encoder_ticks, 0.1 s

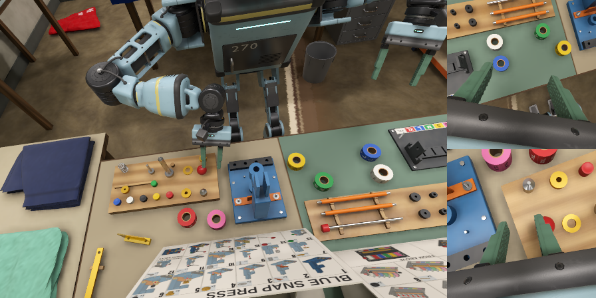R joints 112 48 -92 125 -128 91 86, 511 -222 84, 50 -17 -85, -17 -98 10, 36. L joints 149 74 -94 129 -82 77 30, 448 281 279, 47 -25 -85, -46 -89 0, 78. Torso joints 396. Base. Camera 876 -165 734, -54 -2 -84, 11 99 -9
3319,2592,1003,3467,587,3083,3025,36,3739,2895,980,3514,1113,2918,2384,78,396,0,0,2048

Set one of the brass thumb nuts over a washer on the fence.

3311,2570,983,3522,533,3213,3244,36,3738,2895,979,3514,1112,2917,2383,78,397,0,0,2048
